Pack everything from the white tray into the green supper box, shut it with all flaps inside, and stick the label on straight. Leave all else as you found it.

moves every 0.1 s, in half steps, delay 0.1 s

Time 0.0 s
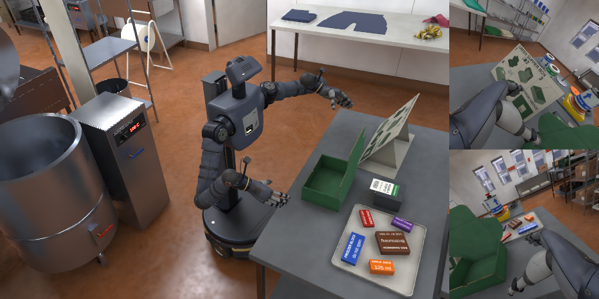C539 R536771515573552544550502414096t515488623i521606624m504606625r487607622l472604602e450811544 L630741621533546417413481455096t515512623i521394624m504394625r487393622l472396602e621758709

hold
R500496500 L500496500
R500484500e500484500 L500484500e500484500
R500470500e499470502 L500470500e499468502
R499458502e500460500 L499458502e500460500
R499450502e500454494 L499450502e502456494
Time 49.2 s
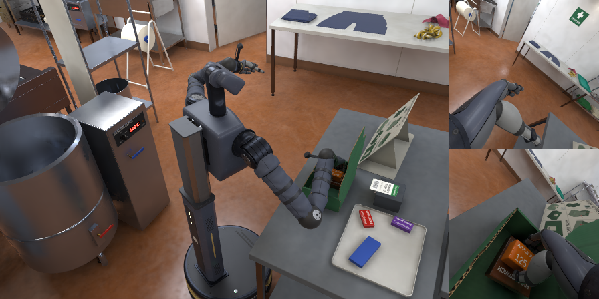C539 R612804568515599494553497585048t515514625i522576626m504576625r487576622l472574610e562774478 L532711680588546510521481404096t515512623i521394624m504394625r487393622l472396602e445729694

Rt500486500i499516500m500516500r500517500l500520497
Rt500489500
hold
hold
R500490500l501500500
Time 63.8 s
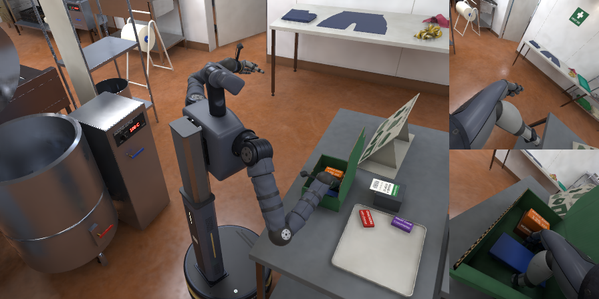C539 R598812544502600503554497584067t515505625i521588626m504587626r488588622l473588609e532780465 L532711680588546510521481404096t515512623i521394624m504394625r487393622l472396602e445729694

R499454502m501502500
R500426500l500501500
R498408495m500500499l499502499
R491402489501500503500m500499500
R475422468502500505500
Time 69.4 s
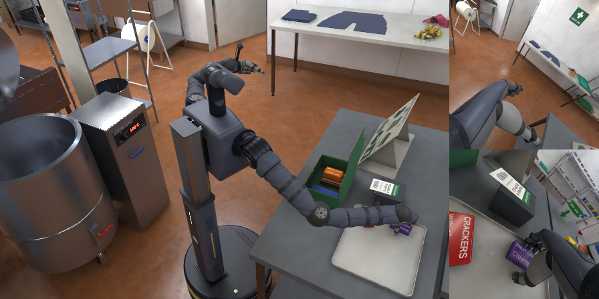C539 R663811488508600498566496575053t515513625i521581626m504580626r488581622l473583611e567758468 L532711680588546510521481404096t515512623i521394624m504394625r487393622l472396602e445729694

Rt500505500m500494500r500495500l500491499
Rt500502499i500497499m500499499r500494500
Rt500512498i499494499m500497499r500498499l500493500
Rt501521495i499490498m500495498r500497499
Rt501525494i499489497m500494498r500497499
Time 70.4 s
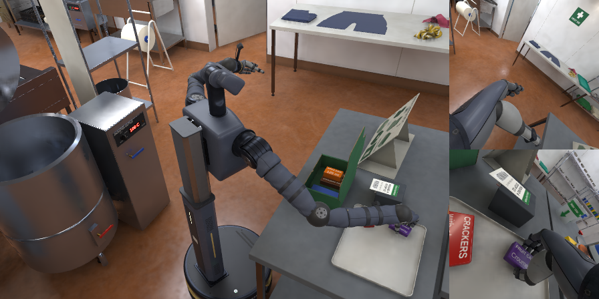C539 R663811487508600498566496575040t516519624i521574625m504573625r488573622l472569609e567758468 L532711680588546510521481404096t515512623i521394624m504394625r487393622l472396602e445729694

R498480499
R498456499
R500430500
R496410499499500502500
R486402493501500503500
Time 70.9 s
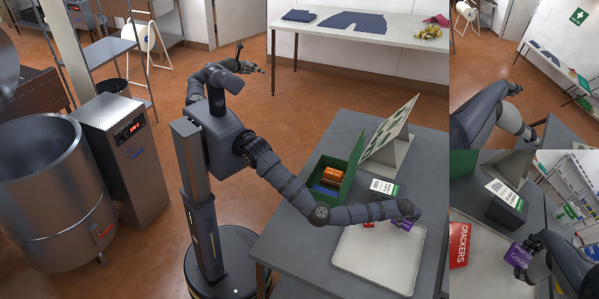C539 R663800487508600498566496575040t516519624i521574625m504573625r488572621l472569609e567754465 L532711680588546510521481404096t515512623i521394624m504394625r487393622l472396602e445729694

R470408488503498503500
R448436480506496506500t499523494r500498500
R429466473507496511500e454508467
R416486467509494511500e446536477
R409496463509494511500e439544481
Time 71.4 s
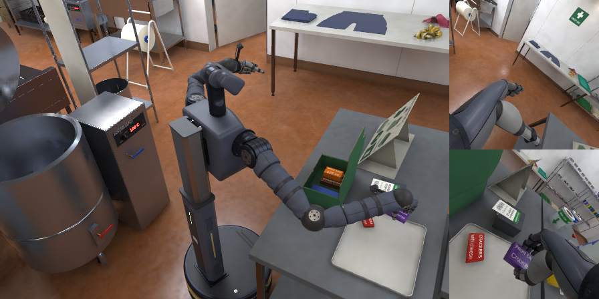C539 R649782483503600502564497576040t515519624i521574625m504573625r488573622l472569609e559747455 L532711680588546510521481404096t515512623i521394624m504394625r487393622l472396602e445729694

R404502459508494513500e438542485
R400502457510494514500e439538487
R400502459510494514500
R398502463508494513500
R397502473506494513500
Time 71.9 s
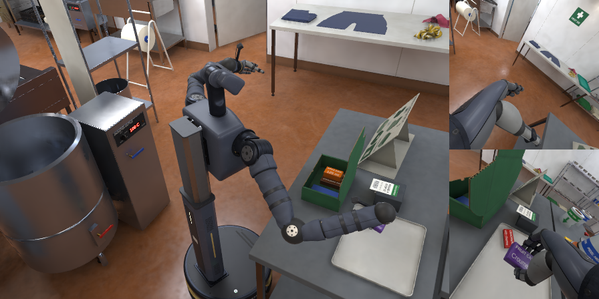C539 R622782472492599511561496580040t515519624i521573625m504573625r488573622l472569609e542759452 L532711680588546510521481404096t515512623i521394624m504394625r487393622l472396602e445729694

R395504485505494510500
R394504502504494506500e418528499
R395502517501496503500e406518495
R399502531499496497500e396504494
R402500545498496495500e399508505
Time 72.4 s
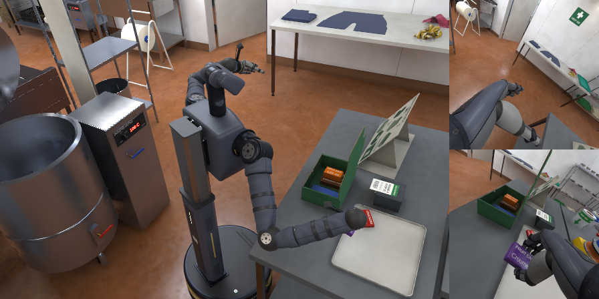C539 R593782473487598513557497582040t515519624i521573625m504573625r488573622l472569609e520767451 L532711680588546510521481404096t515512623i521394624m504394625r487393622l472396602e445729694

R410500560496498492500
R422502575494498492500
R444502589494498492500
R468502599494500492500
R497502601496500492500
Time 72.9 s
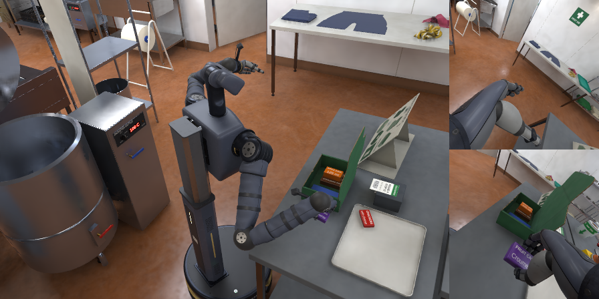C539 R573782492496600506555497583040t515519624i521573625m504573625r488573622l472569609e498772457 L531711680588546510521481404096t515512623i521394624m504394625r487393622l472396602e445729694

R525502600496498492500
R543502597498498493500
R550502595498500493500
R552500594498500493500
R553500592498500493500
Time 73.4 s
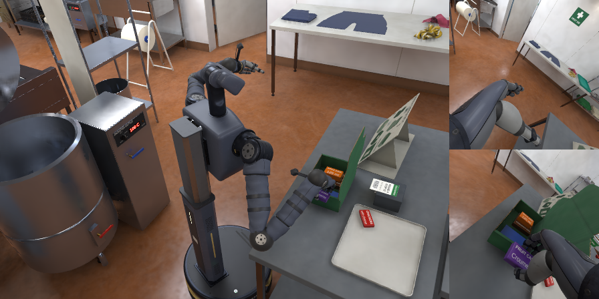C539 R583783519502600502554497584040t515519624i521573625m504573625r488573622l472569609e513774456 L532711680588546510521481404096t515512623i521394624m504394625r487393622l472396602e445729694

R553500592498500495500
R552500590498500495500e614482520
R546500577498500493500
R536500557t501523495i500487498r500497499
R521500532501502496500
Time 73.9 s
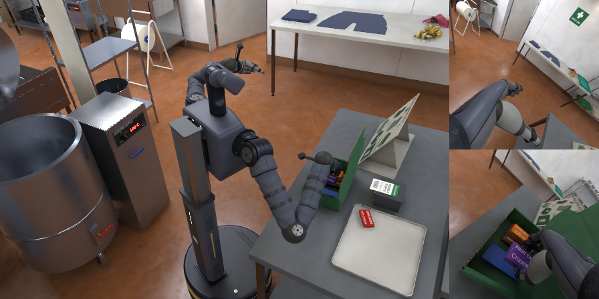C539 R596783543507600499554498584040t515519624i521573625m504573625r488573622l472569609e543769459 L532711680588546510521481404096t515512623i521394624m504394625r487393622l472396602e445728694

R509500511
hold
R500500500
hold
R499514502
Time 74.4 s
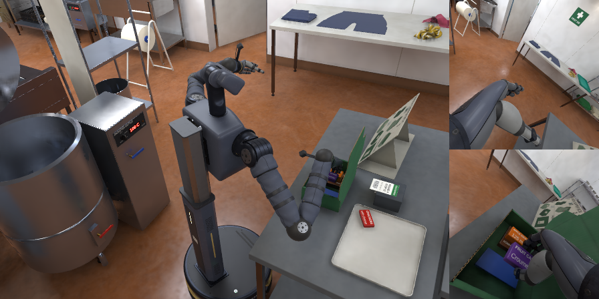C539 R598783545508600499555496584040t515519624i521573626m504573625r487573621l472569609e548768461 L532711680588546510521481404096t515512623i521394624m504394625r487393622l472396602e445728694

R499536502
R500560500
R498576499
R497576501
R499562502
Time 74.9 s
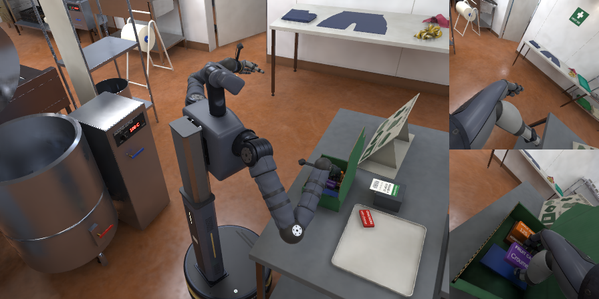C539 R598798546508600499555497584040t515518624i521573626m504573625r487573621l472569609e542772461 L532711680588546510521481404096t515512623i521394624m504394625r487393622l472396602e445729694

R500544500
R498530499
R500518500
hold
hold
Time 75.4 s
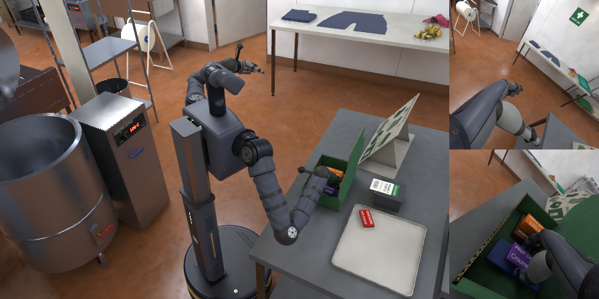C539 R598807546508600499555496584040t515518624i521573626m504573625r487573621l472569609e537775462 L532711680588546510521481404096t515512623i521394624m504394625r487393622l472396602e445728694

Rt502523495i500488497m500493498r500498500
R500498500t501511498i500494499m500497499r500499500
R500496500t500499500i500501500m500501500r500501500
R500490500t500498500i500502500m500502500r500502500l500502500
R500480500t500497500i500503500m500503500r500503500l500504500
R500458500t500497500i500504500m500504500r500504500l500505500
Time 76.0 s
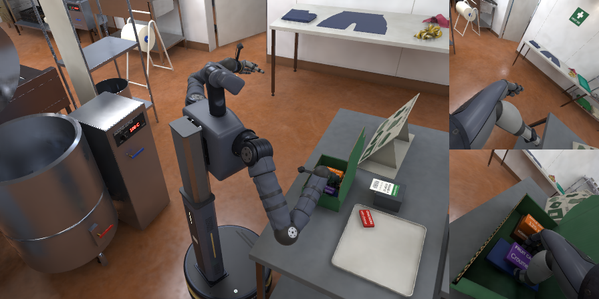C539 R598806546508600499554496584043t515516624i521575626m504574625r487574621l472569609e537775462 L532711680588546510521481404096t515512623i521394624m504394625r487393622l472396602e445729694

R499436497t500493500i500508500m500508500r500508500l500514500
R493418489499498502500t500486500i500515500m500515500r500516500l500520499
R485414476501496504500t500480500i500521500m500521500r500521500l500522497e518472483
R465444448504494508500t500476498i500519499m500525499r500523499l500521493e465490478
R447480420506492513500i500517497l500515493e412506472
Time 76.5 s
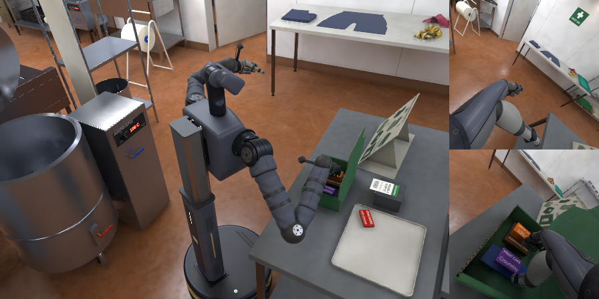C539 R597790544507600499554496584066t515506625i521587626m504586626r487586622l472588609e542769459 L532711680588546510521481404096t515512623i521394624m504394625r487393622l472396602e445729694

R441496408506492515500r500510499
R439502407506492515500m500503499r500505499
R441504408506490515500
R441504406506490515500
R444504405506490515500
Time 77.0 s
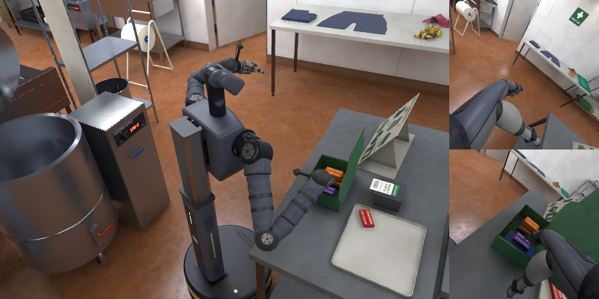C539 R580785520495600506547497588096t515486622i521608623m504608624r487608620l472606601e514771454 L532711680588546510521481404096t515512623i521394624m504394625r487393622l472396602e445729694

R452504401504490512500
R476504397502486505500
R505502398499484496500
R543502411494482485500
R573504430493482478500
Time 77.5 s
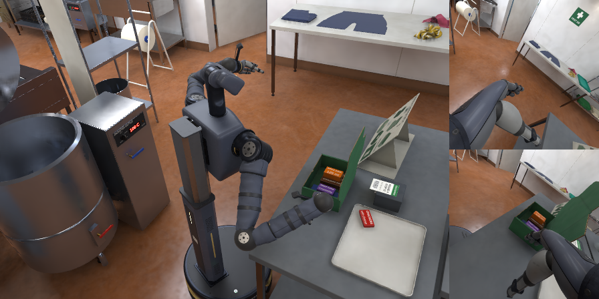C539 R571785493490599509536495593096t515486622i521608623m504608624r487609620l472606601e499768454 L531711680588546510521481404096t515512623i521394624m504394625r487393622l472396602e445729694

R592504447492484474500
R598502462491486471500
R601502482492486474500
R603504502492486480500
R602504524495488490500
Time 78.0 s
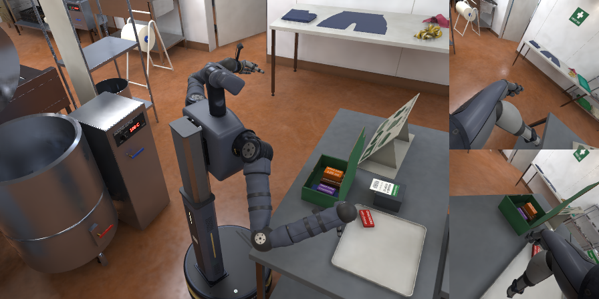C539 R596786480512599503520495598096t515486622i521608623m504608624r487609620l472606601e516766450 L532711680588546510521481404096t515512623i521394624m504394625r487393622l472396602e445729694

R598504546497490497500
R590506565499490504500
R580510576501492509500
R570524573503494510500e588452513
R561540563501494509500
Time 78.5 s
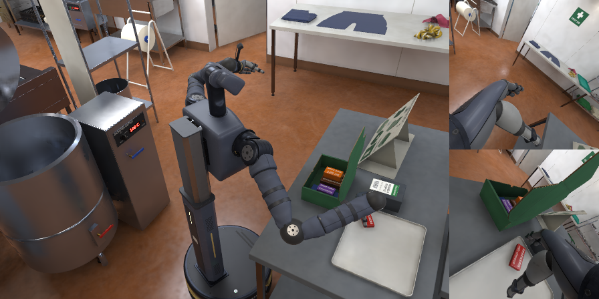C539 R622787493512599502509497600096t515486622i521608623m504608624r487609620l472606601e543757451 L532711680588546510521481404096t515512623i521394624m504394625r487393622l472396602e445729694

R538550536
R514548513
R501532504
hold
hold
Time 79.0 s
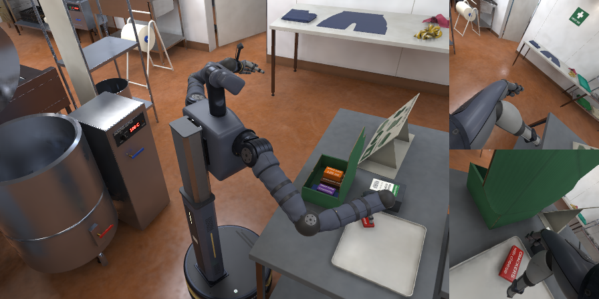C539 R631798501507600502506497600096t515486622i521608623m504608624r487609620l472606601e554753454 L532711680588546510521481404096t515512623i521394624m504394625r487393622l472396602e445729694

hold
R500520500
R500540500
R500548500
R500548500
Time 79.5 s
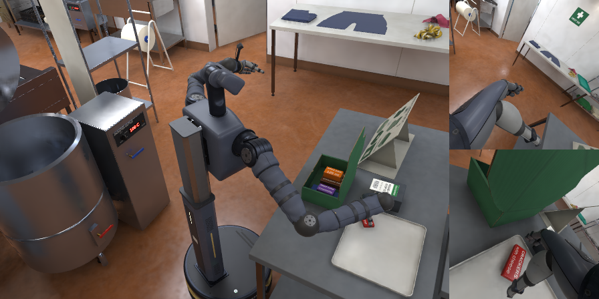C539 R630803502508600503507497600096t515486622i521608623m504608624r487609620l472606601e553755455 L532711680588546510521481404096t515512623i521394624m504394625r487393622l472396602e445729694

R500538500
R499526502
R500514500
hold
hold
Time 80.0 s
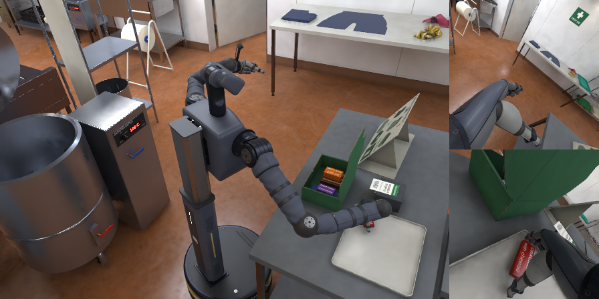C539 R631812502508600503507497600096t515486622i521608623m504608624r487609620l472606601e553759457 L532711680588546510521481404096t515512623i521394624m504394625r487393622l472396602e445729694

hold
Rt500506502i500495502m500496501r500497501l500495503
hold
Rt500506502m500496501
Rt500505501i500497501m500494501r500493501l500497502
Rt500505500i500495500l500497502
Rt500504500i500496500m500495500r500494500l500496502
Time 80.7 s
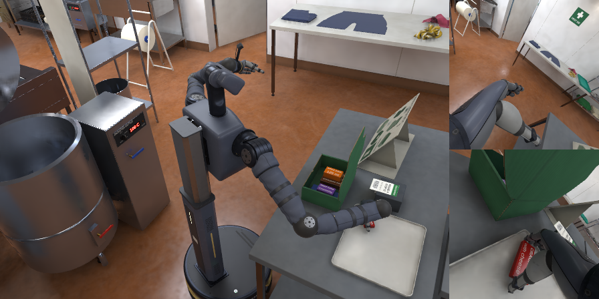C539 R631812502508600503507497600096t515492624i521603625m504603625r487605621l472601604e553759457 L532711680588546510521481404096t515512623i521394624m504394625r487393622l472396602e445729694

Rt500504500i500496500m500496500r500495500l500496502
Rt500499500i500501500m500496500r500495500
Rt499502500i500499500m500501500r500499500l500497501
Rt499509502i500496501m500499500r500499500
Rt500516502i500492501m500498500r500498500
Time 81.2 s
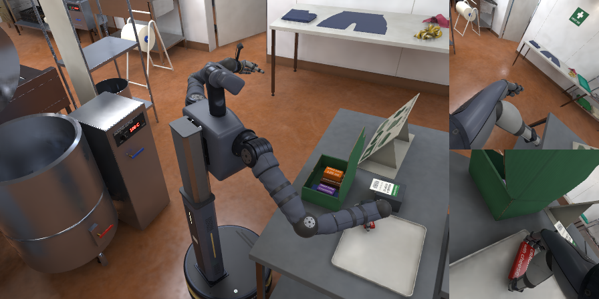C539 R631812502508600503507497600090t516494624i521599625m504598626r487597621l473595607e553759457 L532711680588546510521481404096t515512623i521394624m504394625r487393622l472396602e445729694

Rt500519502i500491501m500496500
Rt500517501m500495500r500496501
Rr501495501
hold
Rr501496501
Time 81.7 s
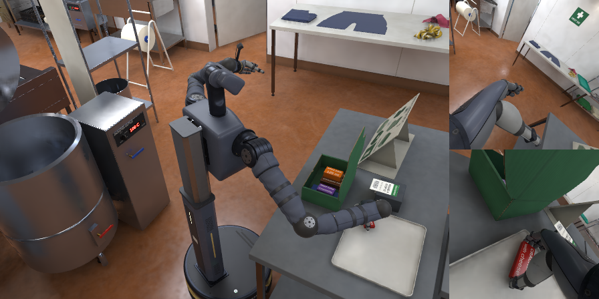C539 R631812502508600503507497600085t516498625i521597625m504598625r487598621l473594607e553759457 L532711680588546510521481404096t515512623i521394624m504394625r487393622l472396602e445729694

hold
R498488499
R498468499r500497500
R500444500e505470485
R500416500
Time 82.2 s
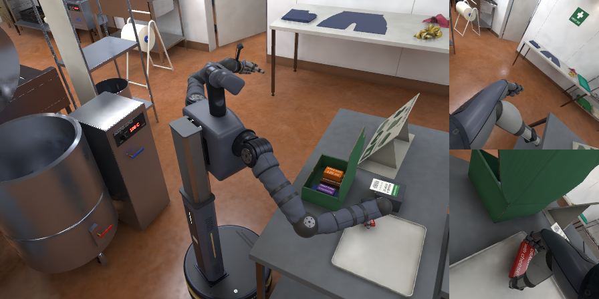C539 R630807502508600503507497600085t516498625i521597625m504598625r487598622l473594607e553757456 L532711680588546510521481404096t515512623i521394624m504394625r487393622l472396602e445729694

R494402494501500504500
R481402481501500509500
R465422460500500513500
R444454441502500520500
R432482428502500524500
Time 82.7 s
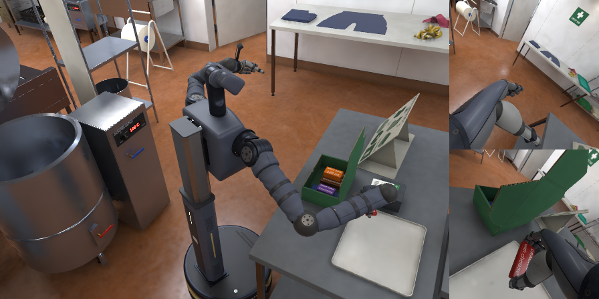C539 R624783495501600503507497600085t516498625i521597625m504598625r487598621l473594607e552749452 L532711680588546510521481404096t515512623i521394624m504394625r487393622l472396602e445729694

R425496422500500523500
R418502432500500519500e444518483
R407502449500500513500e424510476
R397500473497502501500t499515501r500496501e403522481
R391500498498504489500e384546498
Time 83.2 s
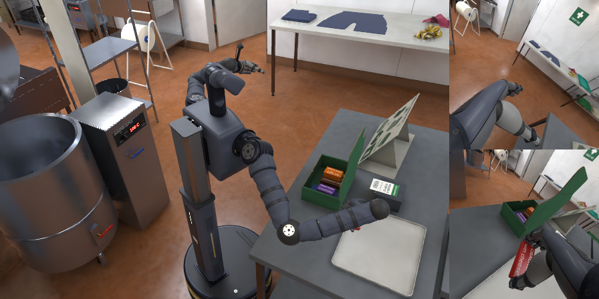C539 R601782479486599505508496600085t516498625i521597625m504598625r487598621l473594607e537754447 L532711680588546510521481404096t515512623i521394624m504394625r487393622l472396602e445729694

R390502524499506478500e377558515
R400502546496508473500e376556529
R425502570498512476500r501497500e401548536
R460502592500516481500
R494502604499520489500
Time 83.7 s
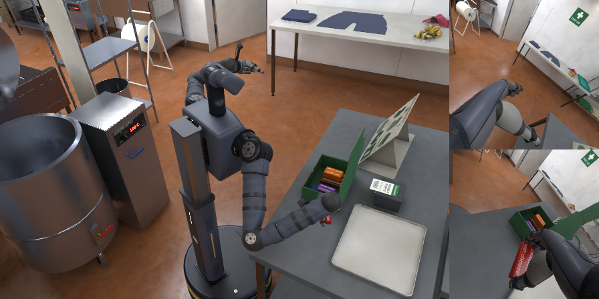C539 R577782491508600502516497599085t516497625i521597625m504598625r487598622l473594607e506768452 L531711680588546510521481404096t515512623i521394624m504394625r487393622l472396602e445728694

R524502603501520498500
R539502602501520503500
R543502602503520503500
R543502602504520501500
R543502602502522501500
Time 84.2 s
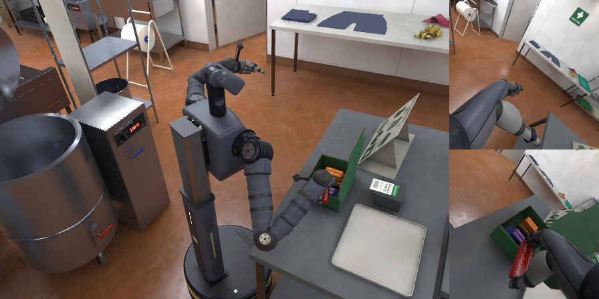C539 R585783519509600500535497594085t515497625i521597625m504598625r488598621l473594607e516771454 L532711680588546510521481404096t515512623i521394624m504394625r487393622l472396602e445729694

R544500600502522501500e607490515
R544500600502520501500e611488528
R540502588502518501500
R531502564502514501500
R519500538502510501500
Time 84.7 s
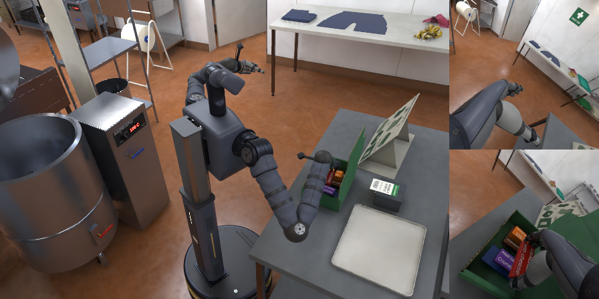C539 R596783545508600499552497586085t515497625i521597625m504598625r488598621l473594607e545768459 L532711680588546510521481404096t515512623i521394624m504394625r487393622l472396602e445728694

R507500515
hold
R501500498501500498500
hold
hold
